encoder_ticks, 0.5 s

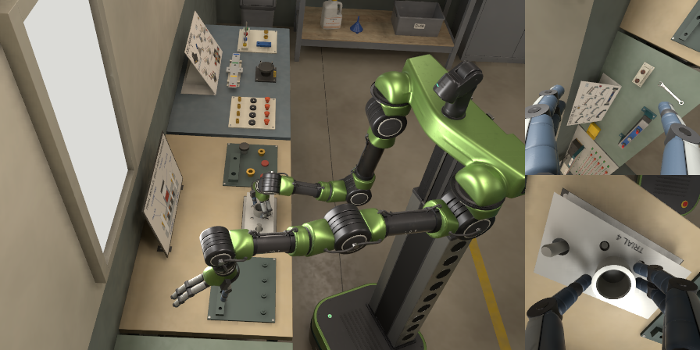R joints 16 -1 106 -35 -86 -120, 455 -393 932, 0 1 -100, -19 98 1, 58, tips 0 -38 146, 12 37 147, -12 37 146. L joints -4 92 12 3 -115 4, 845 160 1351, 49 -4 -87, -87 -1 -49, 126, tips 0 75 145, 12 -74 147, -12 -74 147. Torso joints 737. Base. Camera 972 828 2561, -27 -63 -73, -93 35 4
2231,2040,3253,1653,1075,677,58,0,-38,146,12,37,147,-12,37,146,2000,3100,2186,2081,743,2098,126,0,75,145,12,-74,147,-12,-74,147,737,0,0,2048

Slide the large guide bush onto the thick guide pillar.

2232,2053,3310,1654,1018,637,58,0,-38,146,12,38,147,-12,37,146,2000,3100,2186,2081,743,2098,126,0,75,145,12,-74,147,-12,-74,147,737,0,0,2048
